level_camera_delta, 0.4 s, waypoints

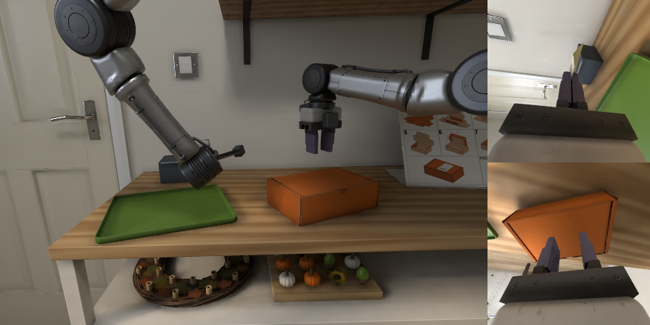R 196 142 699, 0 100 0, 92 -1 39, 36. L -128 162 738, -18 4 98, 1 100 -4, 0. Base. Camera 288, -1 25 97, 100 3 0

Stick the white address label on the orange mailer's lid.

R500500500 L611500403495490498501
